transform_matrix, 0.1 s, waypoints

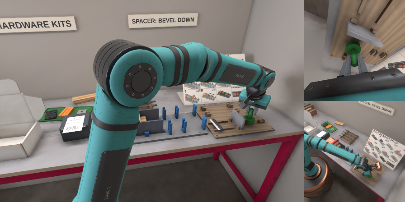R 848 -183 65, 40 1 -91, -3 100 0, 19. Camera 40 -315 510, 62 62 -49, 70 -72 -2
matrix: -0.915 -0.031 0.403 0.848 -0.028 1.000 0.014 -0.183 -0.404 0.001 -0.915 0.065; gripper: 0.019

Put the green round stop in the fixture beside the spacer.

matrix: -0.914 -0.031 0.405 0.848 -0.028 1.000 0.014 -0.184 -0.405 0.001 -0.914 0.071; gripper: 0.000
